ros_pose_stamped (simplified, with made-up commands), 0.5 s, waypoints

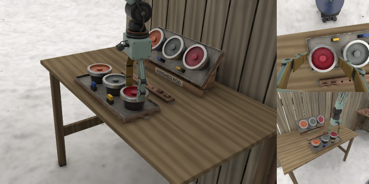R 786 -229 93, 0 0 -100, 27 96 0, 135. Base. Camera 106 -1147 679, 54 70 -46, 81 -59 5
pose: {position: {x: 0.7857, y: -0.2293, z: 0.0930}, orientation: {x: -0.138, y: -0.990, z: 0.000, w: 0.000}}
gripper: {position: 0.1352}
base: {forward: 0.0000, left: 0.0000, turn_left: 0.000}

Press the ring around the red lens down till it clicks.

pose: {position: {x: 0.7857, y: -0.2292, z: 0.1117}, orientation: {x: -0.138, y: -0.990, z: -0.001, w: -0.001}}
gripper: {position: 0.0961}
base: {forward: -0.0001, left: 0.0000, turn_left: 0.000}
